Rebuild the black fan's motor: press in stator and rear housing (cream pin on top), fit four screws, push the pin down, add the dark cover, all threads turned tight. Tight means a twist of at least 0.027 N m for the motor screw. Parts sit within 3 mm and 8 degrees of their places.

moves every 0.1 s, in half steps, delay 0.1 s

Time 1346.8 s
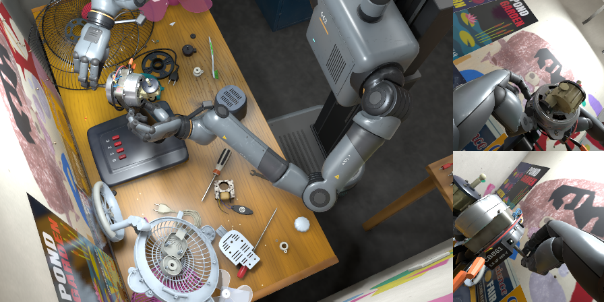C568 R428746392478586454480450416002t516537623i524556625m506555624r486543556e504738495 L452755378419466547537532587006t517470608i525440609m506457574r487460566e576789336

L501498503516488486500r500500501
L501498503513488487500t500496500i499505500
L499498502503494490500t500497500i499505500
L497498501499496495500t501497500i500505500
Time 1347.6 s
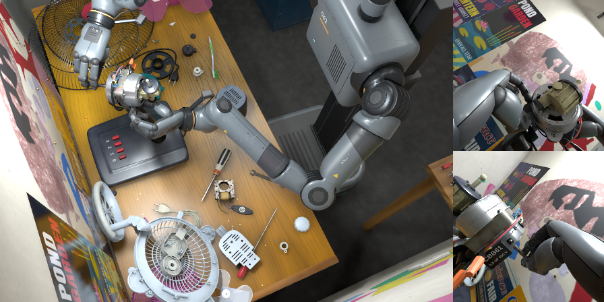C568 R428746393478586454480450416002t516537623i524556625m506555624r486543556e504738495 L452755379412472538532524592000t517463607i525445609m506457575r487460567e575789337

L496496495461504507500t502491495i499513493m500500497r500500497
L496496495450506509500t502485492i499517489
L497496498449508511500m500500497r500500497
L496494500449508511500m500500497r500500497
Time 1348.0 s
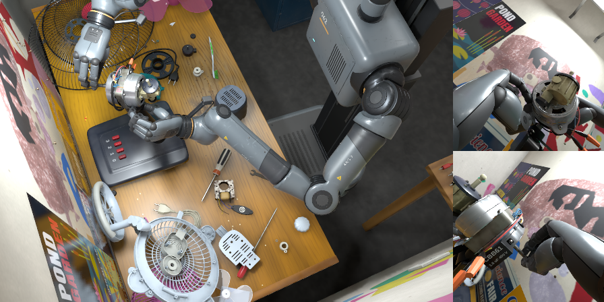C568 R428746392478586454480450416002t516537623i524556625m506555624r486543556e504738495 L452755378415481549533553578000t517464607i524447609m506457572r487460564e577785332

L496494500453506509500m500500497r500500497e504466474
L496496500469504505500m500500497r500500497
L496498502487502502500
Li499514490m500500497r500499497
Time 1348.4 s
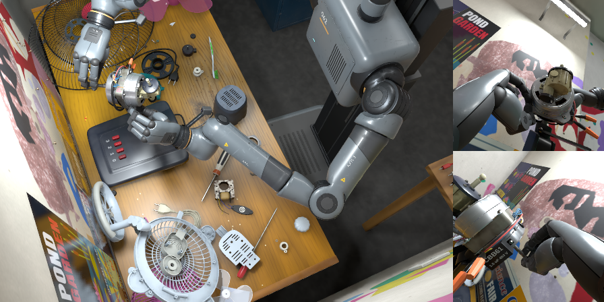C568 R428746392478586454480450416002t516537623i524556625m506555624r486543556e504738495 L452755378418489555533570563000t518465608i524448609m506456568r487460560e578780328

hold
Lt501487493i499511493
L498498503497500501500t501495498i500504498m500500501r500501501
L498498503500500500500t500501500i500499500m500500502r500501502
